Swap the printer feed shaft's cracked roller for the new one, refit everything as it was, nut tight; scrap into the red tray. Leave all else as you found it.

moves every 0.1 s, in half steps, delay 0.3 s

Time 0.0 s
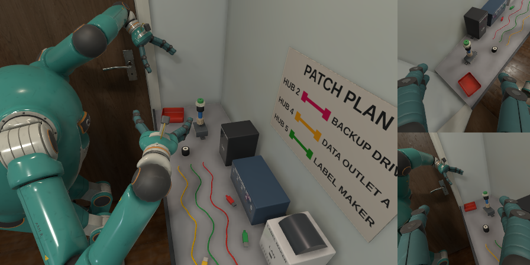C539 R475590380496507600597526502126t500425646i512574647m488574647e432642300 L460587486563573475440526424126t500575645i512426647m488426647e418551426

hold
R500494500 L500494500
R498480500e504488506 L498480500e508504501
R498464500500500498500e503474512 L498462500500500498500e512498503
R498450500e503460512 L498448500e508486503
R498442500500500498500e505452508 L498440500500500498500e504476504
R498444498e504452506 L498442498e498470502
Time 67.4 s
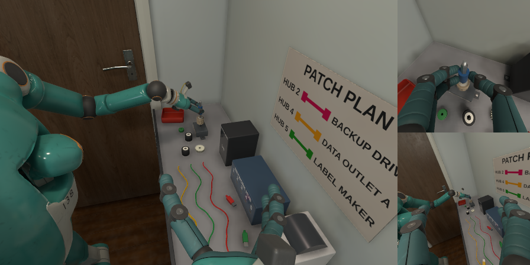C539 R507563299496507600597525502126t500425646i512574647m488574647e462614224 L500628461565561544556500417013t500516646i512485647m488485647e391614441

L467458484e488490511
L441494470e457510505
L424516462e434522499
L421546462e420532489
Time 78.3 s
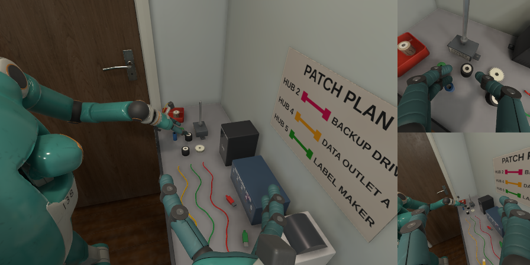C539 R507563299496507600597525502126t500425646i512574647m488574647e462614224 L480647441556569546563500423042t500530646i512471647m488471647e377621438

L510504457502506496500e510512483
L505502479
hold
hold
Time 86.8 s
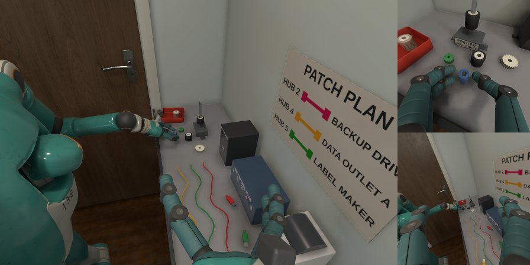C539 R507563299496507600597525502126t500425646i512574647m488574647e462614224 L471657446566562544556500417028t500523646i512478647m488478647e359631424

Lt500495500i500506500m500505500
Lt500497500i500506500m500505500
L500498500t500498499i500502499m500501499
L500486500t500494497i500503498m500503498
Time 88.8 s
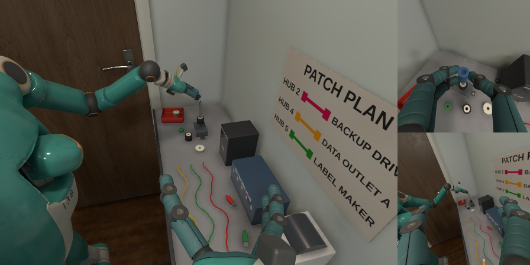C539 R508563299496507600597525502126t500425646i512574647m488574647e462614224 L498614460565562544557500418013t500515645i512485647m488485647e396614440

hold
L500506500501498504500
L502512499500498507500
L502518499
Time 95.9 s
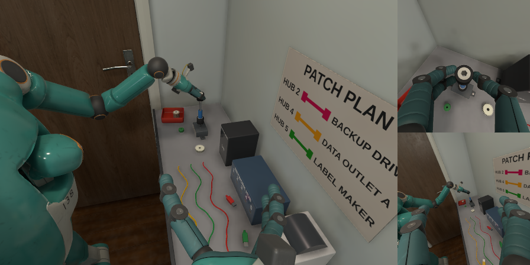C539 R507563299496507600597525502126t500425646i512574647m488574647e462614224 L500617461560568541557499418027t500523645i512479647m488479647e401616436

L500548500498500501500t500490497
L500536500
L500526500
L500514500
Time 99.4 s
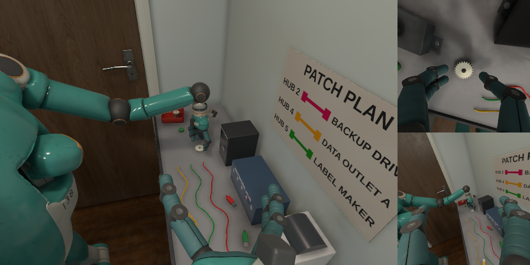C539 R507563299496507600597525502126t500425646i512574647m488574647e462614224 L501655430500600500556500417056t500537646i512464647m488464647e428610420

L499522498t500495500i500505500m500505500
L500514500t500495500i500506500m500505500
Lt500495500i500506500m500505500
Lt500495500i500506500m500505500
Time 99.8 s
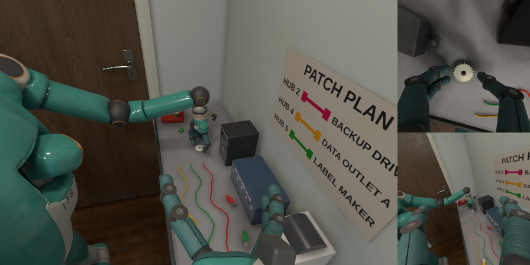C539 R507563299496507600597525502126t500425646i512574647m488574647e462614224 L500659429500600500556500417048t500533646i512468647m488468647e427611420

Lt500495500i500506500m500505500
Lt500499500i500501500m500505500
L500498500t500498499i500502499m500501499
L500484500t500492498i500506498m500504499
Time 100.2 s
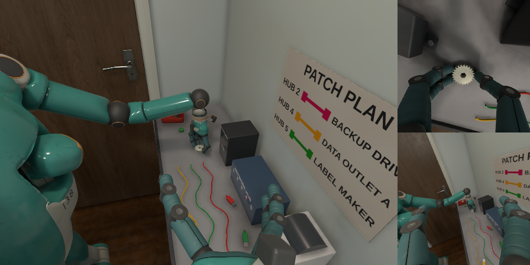C539 R507563299496507600597525502126t500425646i512574647m488574647e462614224 L500661429500600500556500417037t500528646i512474647m488473647e427612419

L501464502t500486496i500510497m500508498
L500436507502500499500t500483495i500513497m500511497
L500412514504500495500
L500402529508500490500i500513496m500512497e498474533
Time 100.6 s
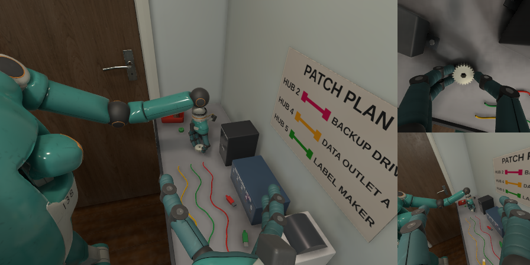C539 R507563299496507600597525502126t500425646i512574647m488574647e462614224 L500657429500600500556500417034t500526646i512475647m488475646e427611420

L499404542508500487500
L498404547510500486500
L499406552510500486500e493462543
L501412562e493436558
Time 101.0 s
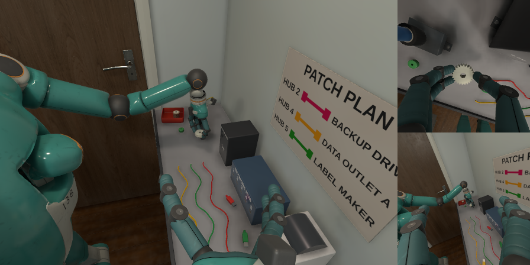C539 R507563299496507600597525502126t500425646i512574647m488574647e462614224 L501637435507600505556500417033t500525645i512476647m488475646e427606426

L503426573498500501500e500412560
L504454574490500514500e515406540
L504482570486500522500e534412511
L504496555488500518500
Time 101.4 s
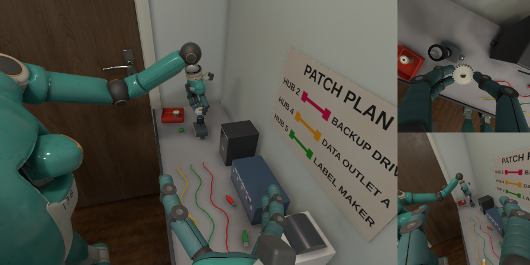C539 R507563299496507600597525502126t500425646i512574647m488574647e462614224 L501619448513599509556500417033t500525645i512476647m488475646e427593437

L501498540494500509500
L497506521498500504500
L498502508
hold
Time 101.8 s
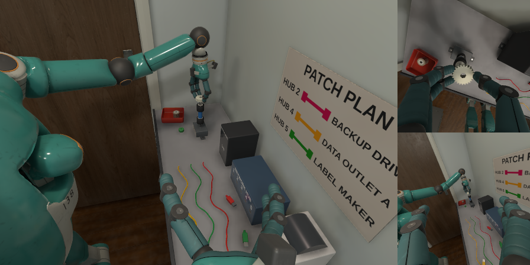C539 R507563299496507600597525502126t500425646i512574647m488574647e462614224 L501616460501600500556500417033t500525645i512476647m488475646e432580438

hold
L502504499
L503508498503500501500
L502512499
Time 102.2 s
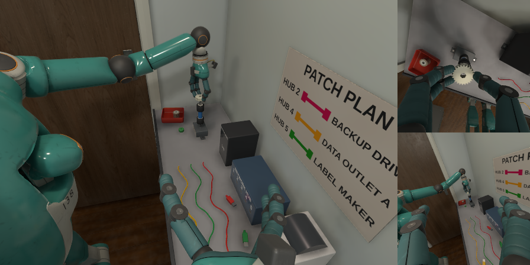C539 R507563299496507600597525502126t500425646i512574647m488574647e462614224 L501617461500600500556500417033t500525645i512476647m488475646e433577438

L500516500
L500520500
L502522499
L502522499
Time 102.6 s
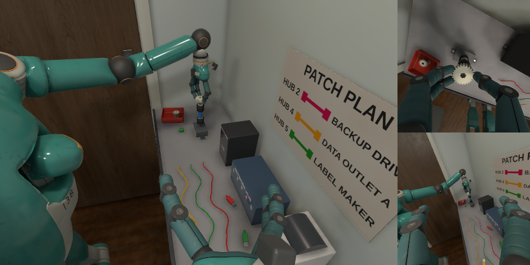C539 R507563299496507600597525502126t500425646i512574647m488574647e462614224 L501619461500600501556501417033t500525645i512476647m488475646e433578437

L500520500
hold
hold
hold
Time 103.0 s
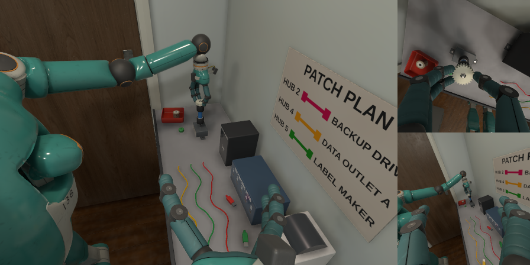C539 R507563299496507600597525502126t500425646i512574647m488574647e462614224 L501624461500600501556501417033t500525645i512476647m488475646e433581437

Lt500492498i500507499m500506499
L500500500t500501500i500501500m500501500
Lt500502500i500499500m500499500
L498498501t500503500i500497500m500497500
L496484501t500503500i500496500m500496500
L488468501500496500500t500505500i500494500m500494500
L463468503500490500500m500496500
L436488505500484500500e438522544
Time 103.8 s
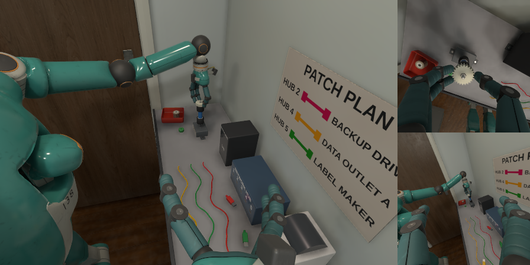C539 R507563299496507600597525502126t500425646i512574647m488574647e462614224 L501623461500600501556501417037t500528646i512474647m488474647e432581437

L428526508498476501500e418528553
L434558506497472499500e416528547
L451592502497470499500e430532532
L467602501499472498500e448536513
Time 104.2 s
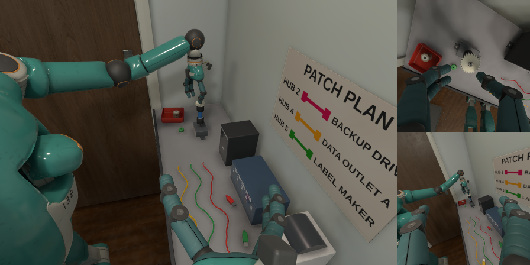C539 R508563299496507600597525502126t500425646i512574647m488574647e462614224 L494619462500600501561501421047t500532646i512468647m488469647e425583442

L474612501498472501500e464546497
L477606501498474501500
L482582502500480500500
L488552501501486497500
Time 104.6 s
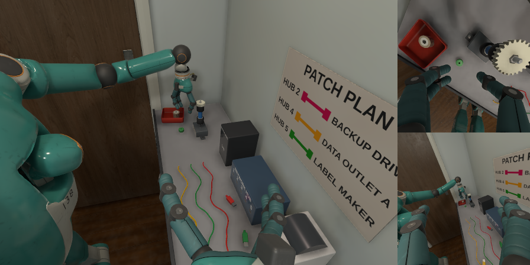C539 R507563299496507600597525502126t500425646i512574647m488574647e462614224 L483635463500600501577500436047t500533646i512468647m488469647e410590449

L496524501
L499508498500498500500
hold
L500500500
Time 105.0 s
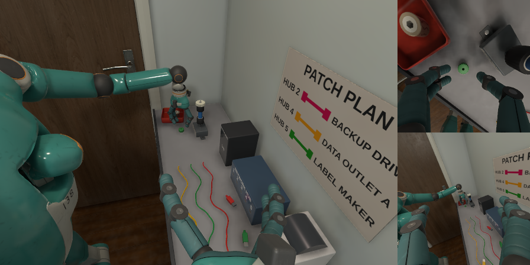C539 R507563299496507600597525502126t500425646i512574647m488574647e462614224 L478654463500600500586500449047t500533646i512468647m488469647e405599447

L500502500t500496500i500505500m500504500
L500516500t500495500i500506500m500505500
L499530498t500495500m500505500
L499532498t500495500i500506500m500505500
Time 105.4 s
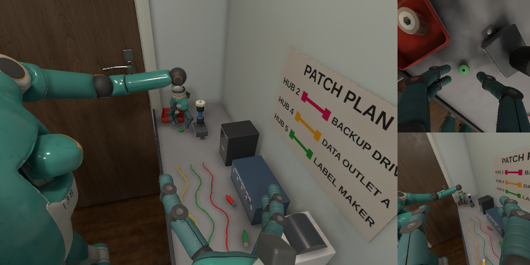C539 R507563299496507600597525502126t500425646i512574647m488574647e462614224 L478654463500600500586500449047t500533646i512468647m488469647e405599447

L500524500t500495500i500506500m500505500
L500514500t500495500i500506500m500505500
Lt500495500i500506500m500505500
L500500500t500495500i500506500m500505500
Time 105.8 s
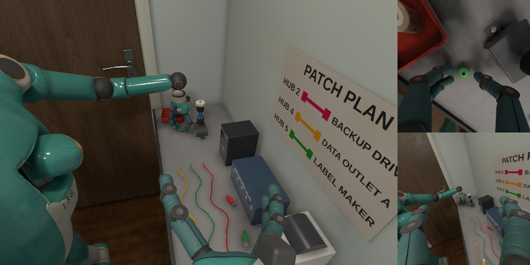C539 R507563299496507600597525502126t500425646i512574647m488574647e462614224 L478660463500600500586500449034t500526646i512475647m488475647e405601446

Lt500495500i500506500m500505500
Lt500495500i500506500m500505500
Lt500499500i500501500m500505500
Li500501499m500502500
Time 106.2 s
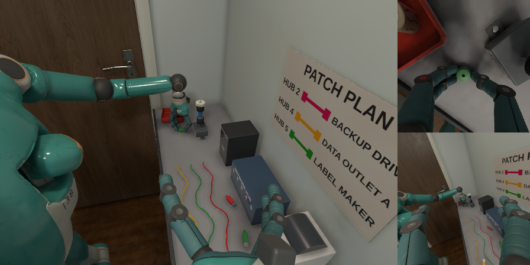C539 R507563299496507600597525502126t500425646i512574647m488574647e462614224 L478661463500600500586500449022t500520646i512482647m488480647e406601446

L500498500t500491497i500508497m500506498
L500486500t500483493i500514495m500510496
L500466500t500483493m500511495
L503438501501498497500
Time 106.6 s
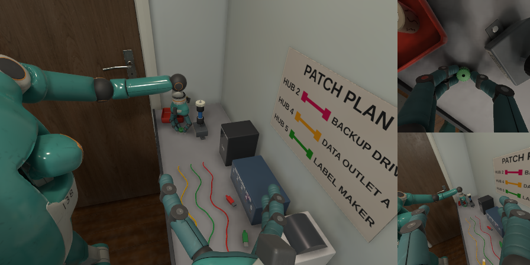C539 R507563299496507600597525502126t500425646i512574647m488574647e462614224 L478661462500600500586500449019t500520646i512483647m488483647e406601446

L507416500502496496500i500513495m500511496
L513402498506494491500
L518398498508492487500e496466519
L522398497509490484500e500464517
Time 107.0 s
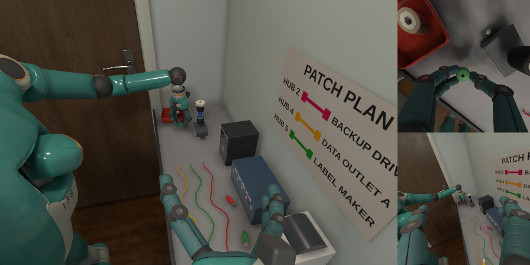C539 R507563299496507600597525502126t500425646i512574647m488574647e462614224 L479651463501600501587499450016t500518645i512484647m488484646e405599447

L528398498509488484500
L542410498503486493500
L557430498495486503500
L564458498490488514500
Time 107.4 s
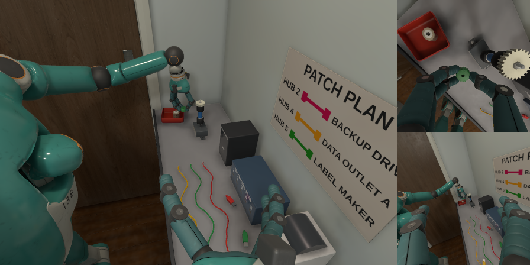C539 R507563299496507600597525502126t500425646i512574647m488574647e462614224 L483629462511599507589493456016t500518645i512484647m488484646e405592451

L559484499486490519500
L549498498488494515500t500484494i500514495m500512496
L535502498496496508500t500482492i500516494m500513495
L519502499499498503500t500481492m500514495
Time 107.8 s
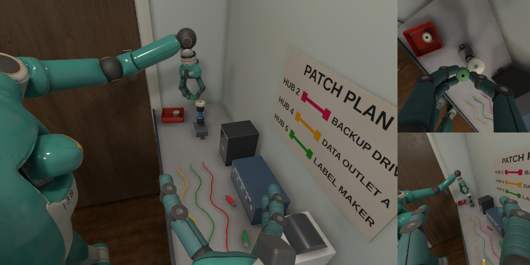C539 R507563299496507600597525502126t500425646i512574647m488574647e462614224 L495616462506600504593496465016t500518645i512484647m488484646e419582447

hold
hold
hold
L500506500501500502500t500485494i500513495m500511496
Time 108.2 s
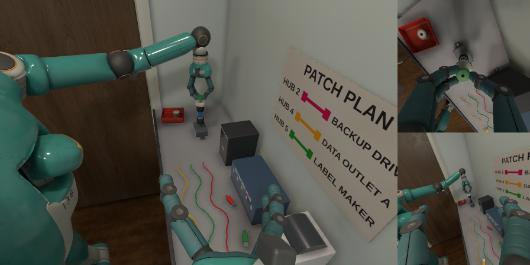C539 R507563299496507600597525502126t500425646i512574647m488574647e462614224 L501616461500600500594500467016t500517645i512484647m488485646e432574439

L502510499502500503500
L503512498
L502512499
L500514500
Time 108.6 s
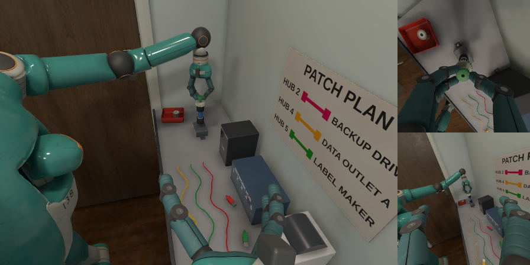C539 R507563299496507600597525502126t500425646i512574647m488574647e462614224 L501617461499600500594501467016t500517645i512484647m488484646e432575439

L500514500t500484494i500514495
Lt500485494i500513495
Lt500483493i500515494m500513495
Lt500481492i500517494m500514495
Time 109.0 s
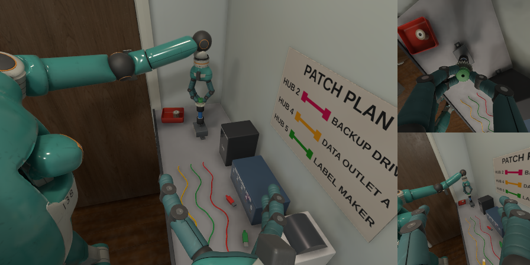C539 R507563299496507600597525502126t500425646i512574647m488574647e462614224 L501620461499600501594502467016t500517645i512484647m488484646e432575438

Lt500479491i500518493m500516494
L500504500501508502500
L500504500501544502500
L499506498498582501500
L497506499497602502500
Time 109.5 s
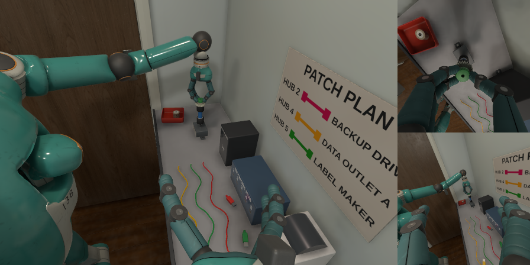C539 R507563299496507600597525502126t500425646i512574647m488574647e462614224 L501620461498600501594502465015t500517645i512484647m488485646e433576438

L498504501499606503500
L500504500499606503500
L500506500499608503500e496490508
L498506501498608504500
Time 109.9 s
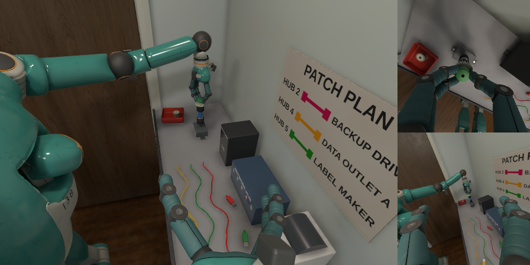C539 R507563299496507600597525502126t500425646i512574647m488574647e462614224 L501620461498600502551502414015t500517645i512484647m488485646e432575439

L498506501498608504500
L499506503497608502500
L499506503497608502500
L501506502499608503500
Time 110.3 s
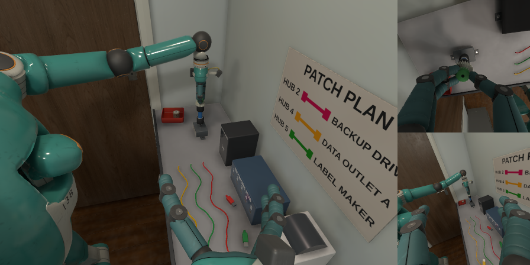C539 R507563299496507600597525502126t500425646i512574647m488574647e462614224 L501620461498600502485502401015t500517645i512484647m488485646e431573440

L501506502499606503500
L501506502498606504500
L501506502498606504500
L501506502498608501500
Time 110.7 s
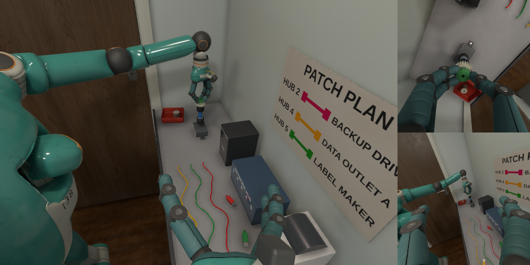C539 R507563299496507600597525502126t500425646i512574647m488574647e462614224 L501620461498600502414500448015t500517645i512485647m488485646e430572441

L501506502498608501500
L501506502499608503500
L503506501498606504500e503488501
L502506499498606504500
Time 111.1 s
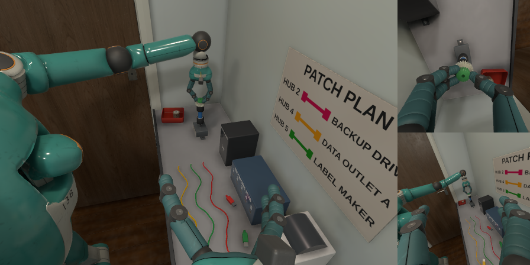C539 R507563299496507600597525502126t500425646i512574647m488574647e462614224 L501620462499600501403499524015t500517645i512485647m488485646e430571442

L502506499499606503500
L502504499499608503500
L502504499499608503500
L502504499499608503500
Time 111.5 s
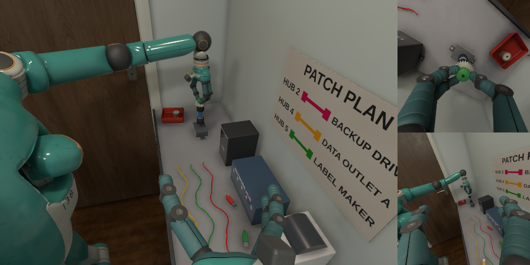C539 R507563299496507600597525502126t500425646i512574647m488574647e462614224 L501620462499600501440498580015t500518645i512485647m488485646e430569442

L502502499499606503500
L502502499499606503500
L502500499499608503500
L501500497499606503500
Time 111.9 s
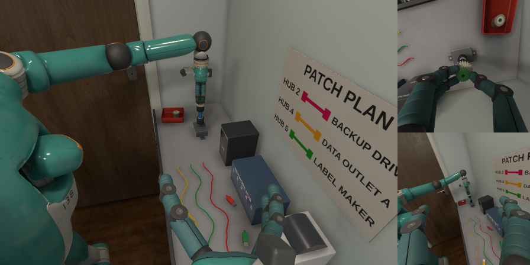C539 R507563299496507600597525502126t500425646i512574647m488574647e462614224 L501620462498600502523499597015t500518645i512485647m488485646e430568442

L501498497498600501500
L502498499498564501500
hold
Lt500481492i500516494m500513495
